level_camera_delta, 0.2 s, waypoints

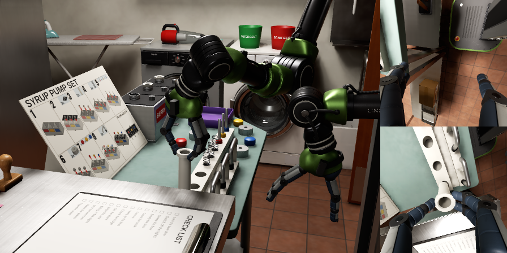R -17 384 880, 0 100 0, 85 0 -53, 29, tips 0 -22 144, 12 23 146, -12 24 146. L 254 494 819, -24 97 6, 93 25 -26, 126, tips 0 75 145, 12 -74 147, -12 -74 147. Base. Camera 1340, 0 34 94, 100 1 0

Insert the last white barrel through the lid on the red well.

R471451578500500500485t500519493i500483495m500482494 L500500500500500500500i500500500m500500500 B500501500
